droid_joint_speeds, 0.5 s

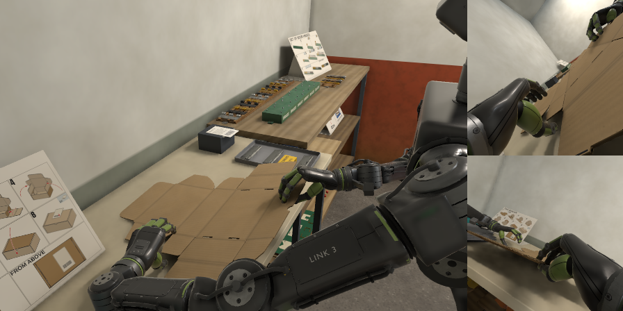R joints 1 43 -52 139 -39 -42 78, 365 -41 116, 57 48 -66, 70 13 70, 0, tips 17 40 123, 28 52 124, 4 56 125, -12 57 120, -28 54 109. L joints 54 28 -47 30 140 -81 -105, 587 190 48, 15 -70 -69, -17 67 -72, 62, tips 15 -8 124, 21 -85 126, 4 -85 125, -12 -86 122, -27 -87 109. Torso joints 426. Base. Camera 113 716 638, 42 -79 -44, -88 -47 -2

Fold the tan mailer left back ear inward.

[0.02, 0.00, 0.00, 0.01, 0.03, -0.02, -0.02, 1.00, 0.000, 0.000, 0.000, 0.001, 0.001, 0.000, 0.000, 0.000, 0.000, 0.000, 0.000, 0.000, 0.004, -0.001, -0.001, 0.01, -0.01, 0.00, -0.02, 0.00, 0.00, -0.01, 0.35, 0.000, 0.000, 0.000, 0.000, 0.000, 0.000, 0.000, 0.000, 0.000, 0.000, 0.000, 0.000, 0.000, 0.000, 0.000, 0.000, 0.000, 0.000, 0.000]
